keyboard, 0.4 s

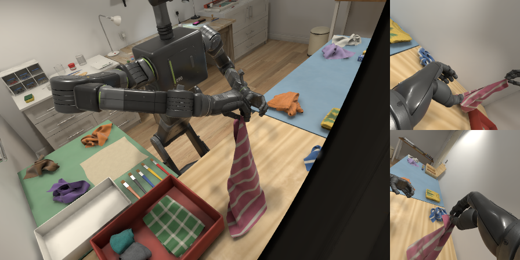R 70 444 572, 43 89 16, 83 -46 31, 0, tips 15 40 124, 21 54 126, 3 55 126, -13 49 122, -28 51 110. L 158 609 818, -34 0 -94, -94 0 34, 45, tips 15 -17 124, 21 -77 126, 4 -77 126, -12 -77 122, -27 -79 109. Base. Camera 1619, -11 64 76, 99 17 0

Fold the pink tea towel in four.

R> r50 w14 i2 e1 l3 L> x1
